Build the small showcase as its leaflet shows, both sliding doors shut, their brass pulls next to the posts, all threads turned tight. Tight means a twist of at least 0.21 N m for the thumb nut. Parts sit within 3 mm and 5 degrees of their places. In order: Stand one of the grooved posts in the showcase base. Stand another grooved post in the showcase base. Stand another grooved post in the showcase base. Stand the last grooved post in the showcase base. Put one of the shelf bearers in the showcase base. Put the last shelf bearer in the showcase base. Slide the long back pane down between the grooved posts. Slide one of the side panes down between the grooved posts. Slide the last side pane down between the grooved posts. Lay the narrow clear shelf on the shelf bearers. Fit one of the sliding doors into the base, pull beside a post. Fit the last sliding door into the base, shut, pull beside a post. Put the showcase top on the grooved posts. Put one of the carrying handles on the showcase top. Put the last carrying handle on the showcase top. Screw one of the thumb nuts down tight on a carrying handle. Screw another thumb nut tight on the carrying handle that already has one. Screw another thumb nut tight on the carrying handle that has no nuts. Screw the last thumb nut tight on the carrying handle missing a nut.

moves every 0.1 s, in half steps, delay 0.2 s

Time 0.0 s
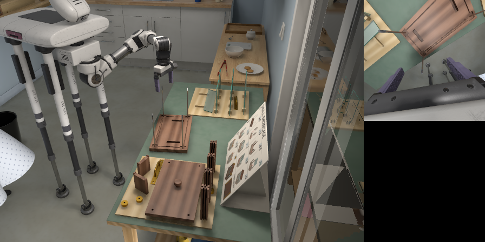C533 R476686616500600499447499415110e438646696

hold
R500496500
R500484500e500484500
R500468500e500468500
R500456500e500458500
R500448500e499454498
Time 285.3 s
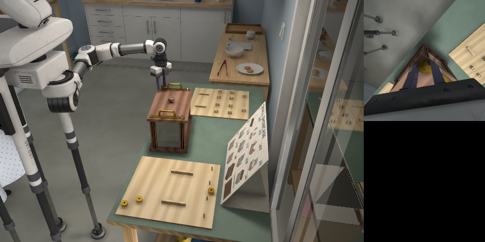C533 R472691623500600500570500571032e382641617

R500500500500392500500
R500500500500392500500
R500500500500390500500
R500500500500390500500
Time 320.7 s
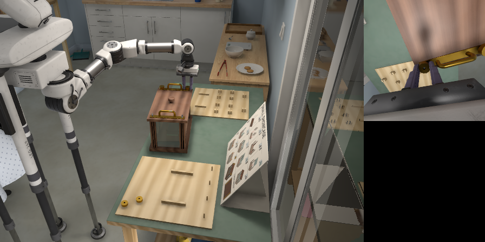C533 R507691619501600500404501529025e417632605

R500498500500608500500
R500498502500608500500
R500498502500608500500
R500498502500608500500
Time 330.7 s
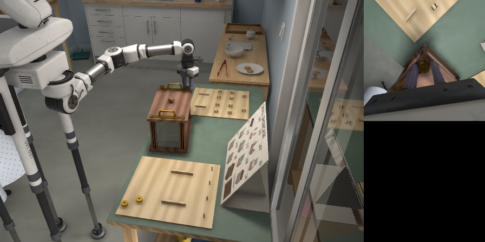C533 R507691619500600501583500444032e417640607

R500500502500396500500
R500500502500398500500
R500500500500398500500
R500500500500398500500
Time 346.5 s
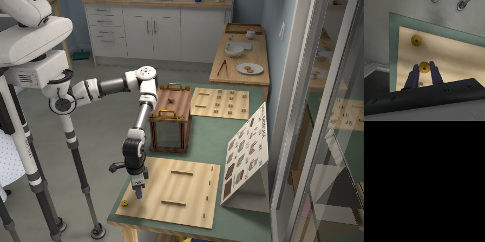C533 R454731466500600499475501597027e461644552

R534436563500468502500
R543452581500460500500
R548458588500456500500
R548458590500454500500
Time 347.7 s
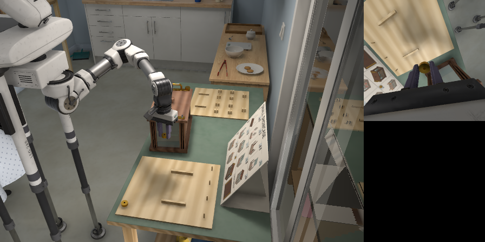C533 R480694513501600499411501546027e433626591

R548458588502456500500
R548458588500456500500
R543462579500460500500
R536470567502466500500
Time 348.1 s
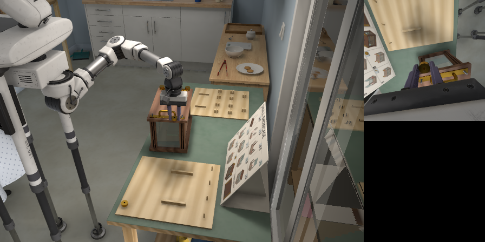C533 R492684536501600499400501509027e425624597

R524488544502476500500
R514504525500488500500
R507508511500496500500
hold
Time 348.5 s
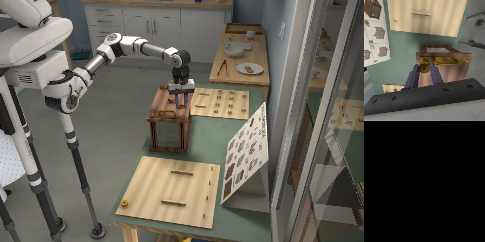C533 R499679548501600500401500486027e422621598

hold
R500500498
hold
hold
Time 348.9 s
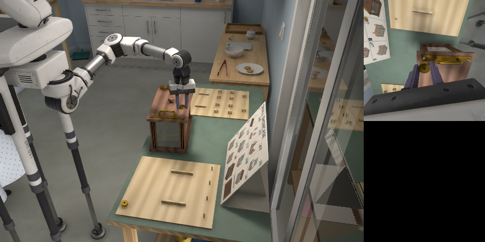C533 R499680549501600500401501485027e423622598

hold
R500506500
R500514498
R500522498
R500526498
R500524500
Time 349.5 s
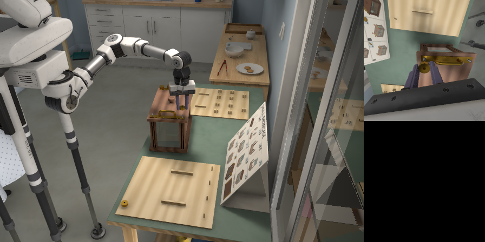C533 R499682549501600500401500485027e423622598

R500518500500500502500
R500514498
R500512500
R500510500
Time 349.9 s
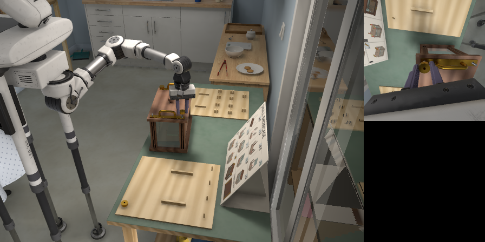C533 R499687549500600500401500485027e424624598

R500510500
R500512500
R500510500
hold
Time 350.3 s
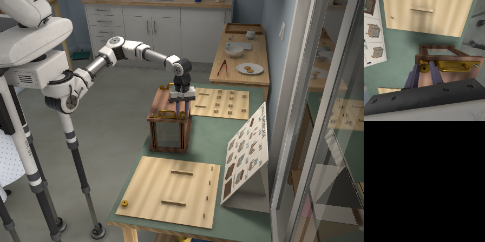C533 R499689548500600500401499485027e424625599

hold
R500502500500516498500
R500502500500536498500
R500500500500566498500
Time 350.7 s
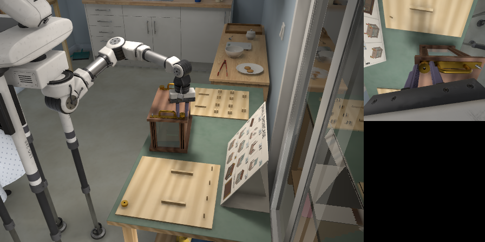C533 R499690549500600500401500485027e424626599

R500500500498592498500e501530510
R500500502498604500500
R500500502500608500500
R500500502500608498500
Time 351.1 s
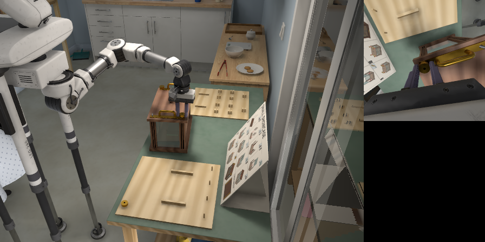C533 R499690549500600500405500532027e424629600

R502500500498608500500
R502500500500606500500
R502500502500606498500
R502500502498608500500
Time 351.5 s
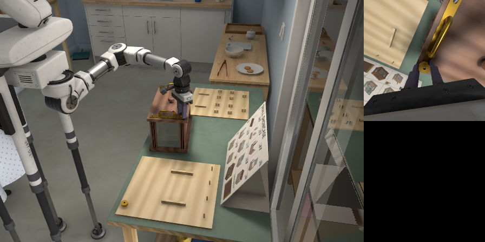C533 R499690549500600500458500591027e425634601

R502500502500608500500
R502500500498608500500
R502500500498608500500
R502500500498608500500
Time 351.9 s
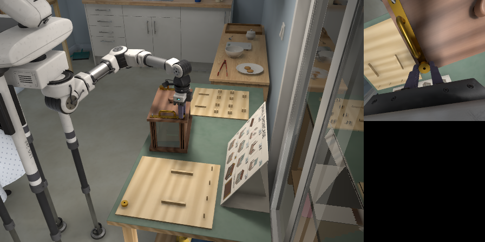C533 R499690549500600500537500593027e426638601

R502500500498608500500
R502500500500608500500
R502500500500608500500
R502500500500608500500
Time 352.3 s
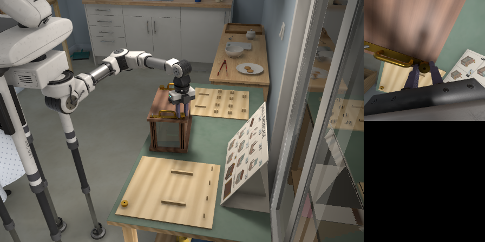C533 R499690549500600500593500536027e426641602

R502500500500608500500
R502500498500606500500
R502500498500606500500
R502500498500608500500
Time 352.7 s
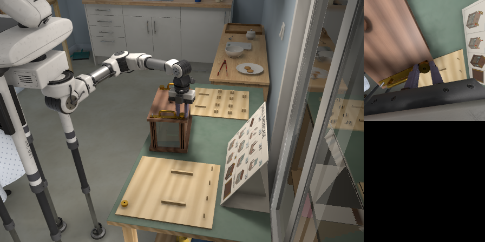C533 R499690549500600500590500457027e426644602

R502500498500608500500
R500500498500608500500
R500500498500604502510
R500500500500586502505
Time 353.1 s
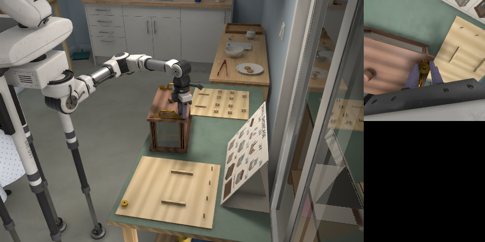C533 R499691548501600500531500405027e427646602

R500500500500562500500
R500500500500534500500
R500500500500512500500
hold
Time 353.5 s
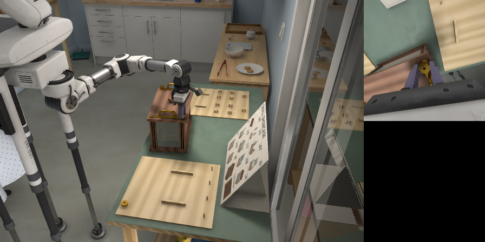C533 R499691548501600500468500405027e427647602

hold
hold
hold
R500500498500484500500
R500500498500464500500e500484498
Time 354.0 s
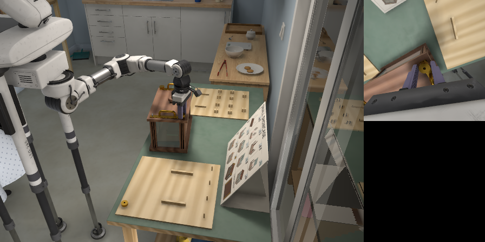C533 R499691548501600500463500407032e427647602

R500502500500434500500e494470501
R500500502500408500500
R502500500500396500500
R500500500500392500500
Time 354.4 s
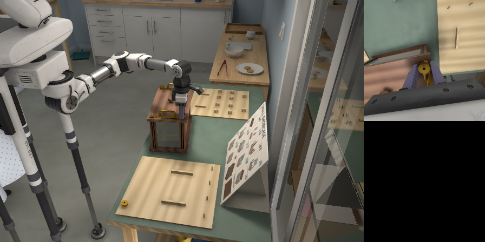C533 R499691548500600500499500400032e427644602

R500500500500392500500
R500500500500394500500
R500500500500394500500
R500500500500392500500
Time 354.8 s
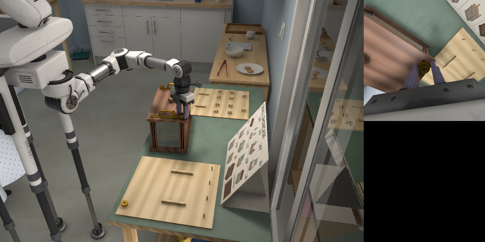C533 R499691548500600500572500430032e426640601

R500500500500392498500
R500500502500392498500
R500500500500394500500
R500498500500394500500
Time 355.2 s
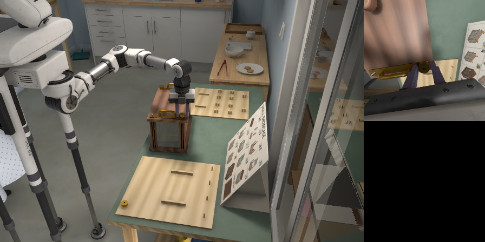C533 R499691548500600500600500504032e425636601

R500500500500392500500e498488498
R498500500500392500500e498498500
R500500500500394500500
R500500500500394500500
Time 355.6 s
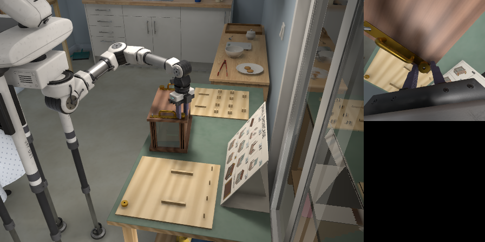C533 R499691549500600500565500576032e425633600

R500500500500392500500
R500500500500392500500
R500498500500394500500
R500500500500394500500
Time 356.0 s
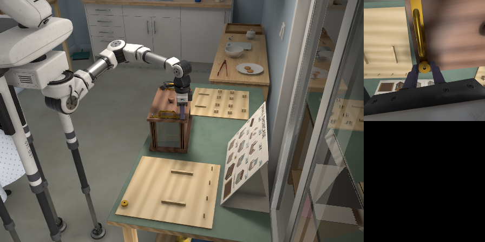C533 R499691549500600499490501599032e424630600

R498500500500392500500e496480496
R500500500500392500500e498492498
R500500500502392500500e500500500
R500500500502394500500e500510504
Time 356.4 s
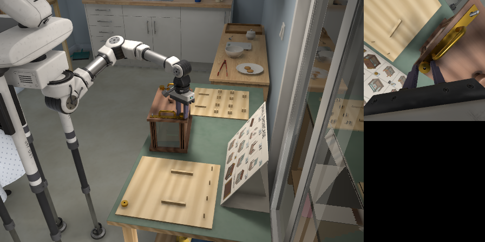C533 R499691549500600499421501561032e423624599

R500500500500394500500
R500500500500396500482
R500498500500414500500e497482494
R500500500500438500500
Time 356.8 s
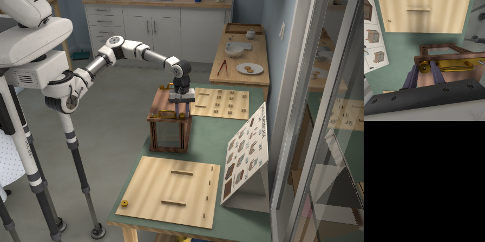C533 R499691549501600500401501485032e423625599

R500502500500466500500
R500500500500492500500
R500500500500516500500
R500500500500536500500
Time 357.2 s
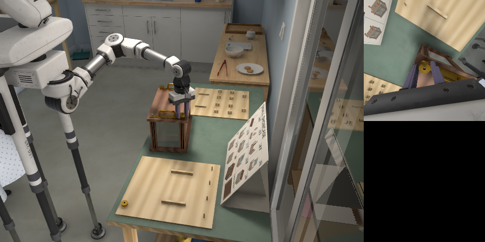C533 R499691549501600500414500448032e423621597

R500500500500566500500
R500500500500592500500
R500500500500606500500
R500500500500608500500
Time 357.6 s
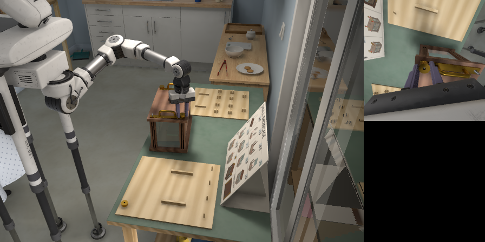C533 R499691549501600500401501484027e423623598

R500500500500608500500
R500500502500608500500
R500500502500608500500
R502500502500608500500
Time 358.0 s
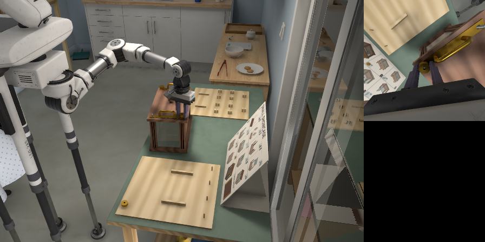C533 R499691549501600500421501561027e424628600

R502500500500608500500
R502500500500608500500e506528503
R502500500500610500500
R502500502500610500500
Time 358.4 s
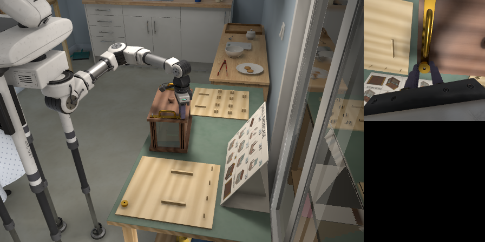C533 R499691549501600500480501598027e425633601

R502500500500608500500
R502500500500608500500
R502500500500608500500
R502500500500608500500
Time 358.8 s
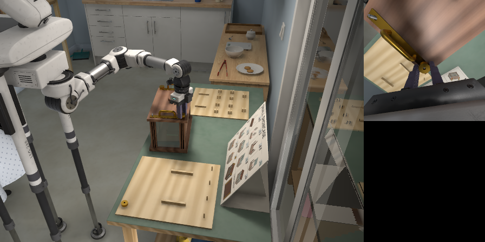C533 R499691549500600500566500575027e425638602

R502500500500608500500
R502500500500608500500
R502500500500608500500
R502500498500608500500
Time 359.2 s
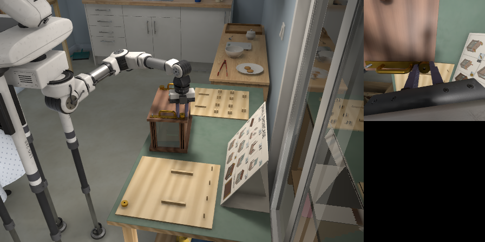C533 R499691549500600500600500503027e426641602

R502500498500610500500
R502500498500610500500
R502498498500608500500
R502498498500608500500
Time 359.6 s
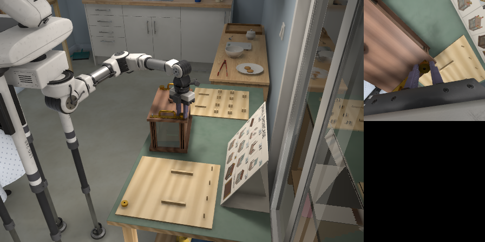C533 R499691548500600500570500428027e426644602

R500498498500608500500
R500498498500606500510
R500498498500588500505
R500498500500562500500
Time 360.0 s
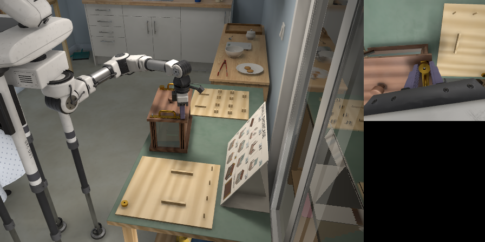C533 R499691548500600500506500400027e427646602

R500500500500532500500
R500502500500510500500
hold
R500500500500500500500
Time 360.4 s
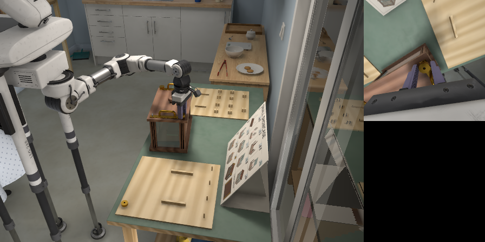C533 R499691548501600500458500409032e427647602

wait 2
R500502500500484500500
R500502500500464500500
R500500500500434500500
R500500500500406500500e500498500
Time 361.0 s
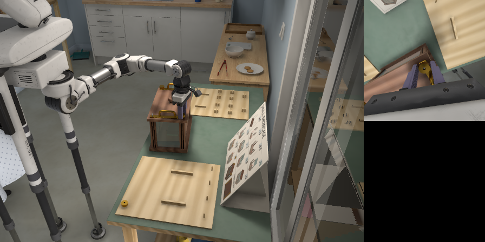C533 R499691548501600500462500408032e427647602

R500500500500394500500
R500500500500392500500
R500500500500392500500
R500500500500392500500
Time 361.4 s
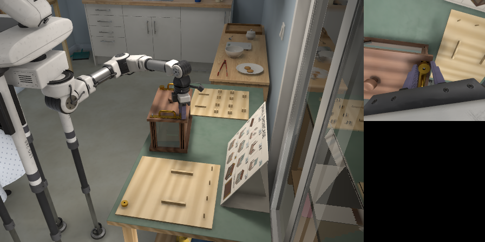C533 R499691548501600500534500406032e427646602

R500500500500392500500
R500500502500392500500
R500500502500392500500
R500500500500392500500e498494500
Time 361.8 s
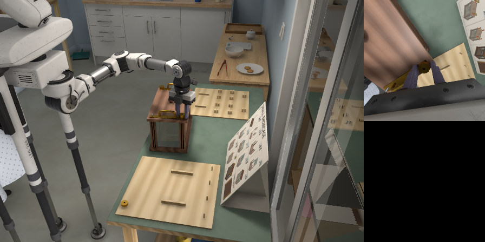C533 R499691548500600500592500461032e427643602

R500500500500392500500
R500500500500392500500
R500498500500392498500
R500500500500392498500
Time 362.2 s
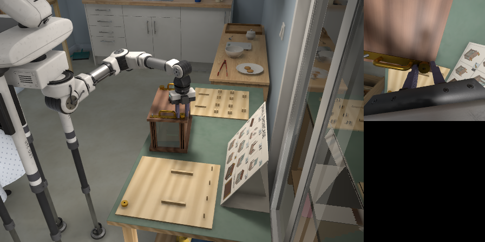C533 R499691549500600500595500531032e426641601

R500500500500392500500
R500500500500392500500
R500500500500392500500e498488498
R498500500500392500500
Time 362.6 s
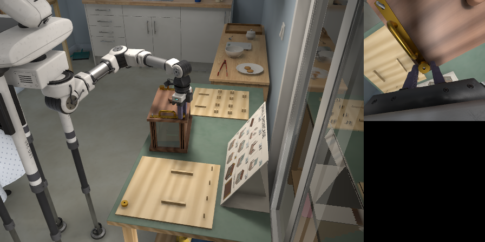C533 R499691549500600500533500594032e425637601

R498500500500392500500
R500500500500392500500
R500500500500390500500
R500498500500390500500
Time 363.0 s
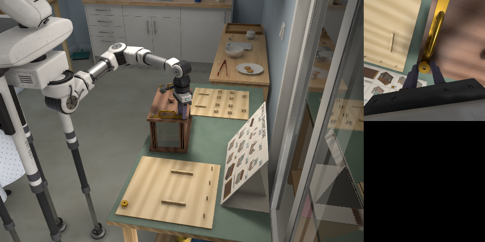C533 R499691549500600499453501588032e425633601

R500500500500392500500e498482496
R500500500500392500500
R500500498500392500500
R500500500500396500482
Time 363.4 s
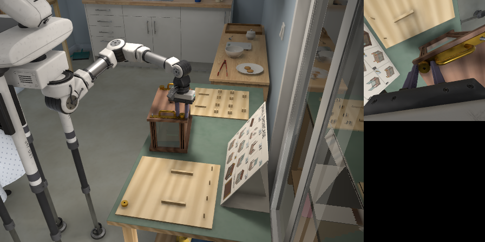C533 R499691549500600499403501525032e424629600

R500500500500414500500
R500500500500438500500
R500500500500468500500
R500498500500492500500
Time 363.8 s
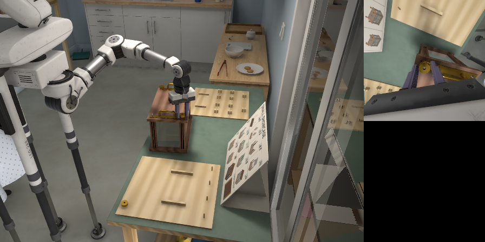C533 R499691549501600500408500462032e423623598

R500498500500514500500
R500498500500534500500
R500498500500566500500e503524508
R500498500500594500500
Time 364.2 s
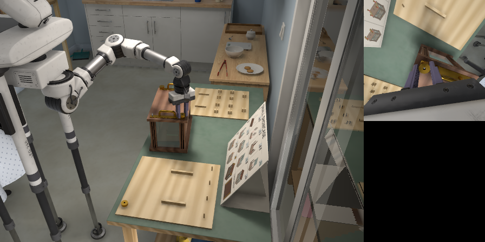C533 R499691549501600499410500456027e423622598

R500498500500606500500
R500498500500608500500
R500498500500608500500
R500498502500608500500
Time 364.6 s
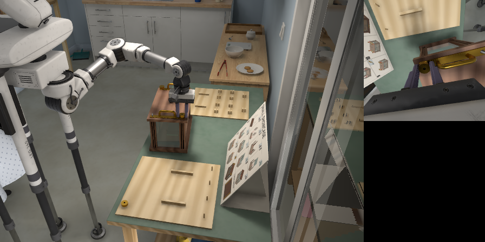C533 R499691549501600499403501524027e424628600

R500498502500608500500
R500498502500608500500
R502498500500608500500
R502498500500608500500
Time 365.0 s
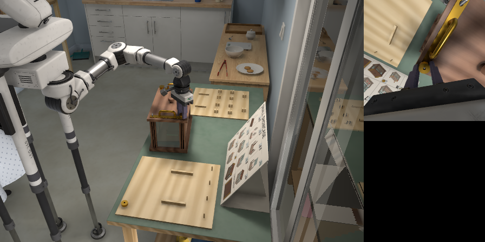C533 R499691549500600499451501587027e424632601

R502498502500610500500
R502498502500610500500
R502498500500608500500
R502498500500608500500
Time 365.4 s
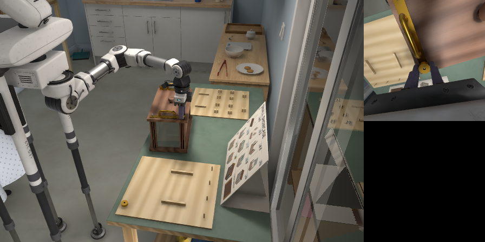C533 R499691549500600500531500595027e425637601

R502498500500608500500
R502498500500608500500
R502498500500608500500
R502498500500608500500
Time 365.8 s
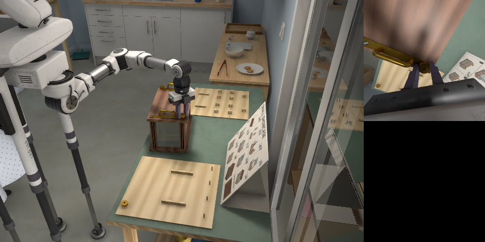C533 R499691549500600500591500542027e426640602

R502498500500608500500
R502498500500610500500
R502498498500610500500
R502498498500608500500
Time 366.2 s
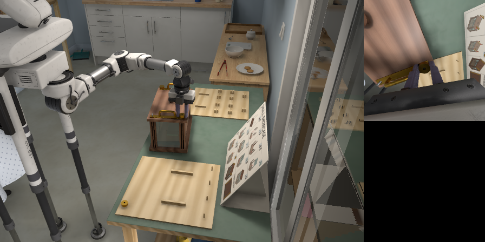C533 R499691549501600500593499462027e426643602

R502498498500608500500
R502498500500608500500
R500498500500608500500
R500498498500606500510
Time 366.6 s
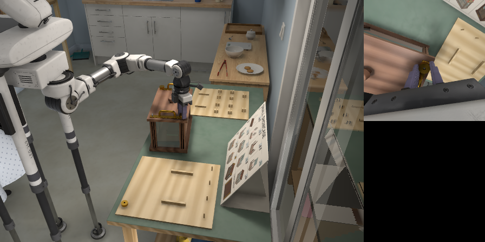C533 R499691548501600500535499406027e426645602

R500498498500586500505
R500498498500562500500
R500498500500534500500
R500500500
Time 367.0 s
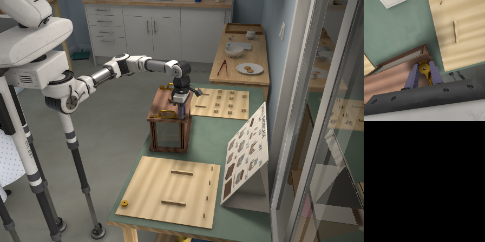C533 R499691548501600499467500406033e427647602

hold
hold
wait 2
R500500500500486500500
R500502500500464500500e504504498
